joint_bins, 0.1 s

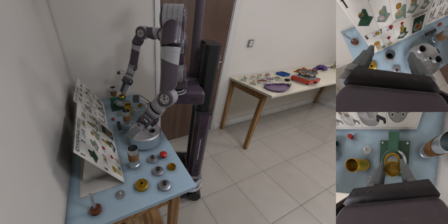R joints 17 28 50 87 97 23 33, 477 -223 135, 40 29 -87, 59 -81 0, 43. L joints 82 21 22 125 76 42 15, 244 445 253, 65 -10 -76, -20 -98 -4, 94. Torso joints 777. Base. Camera 104 1021 690, -1 -86 -52, -100 0 2

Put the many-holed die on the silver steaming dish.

126 132 126 126 128 128 131 82 128 128 128 128 128 128 128 255 128 128 128 128
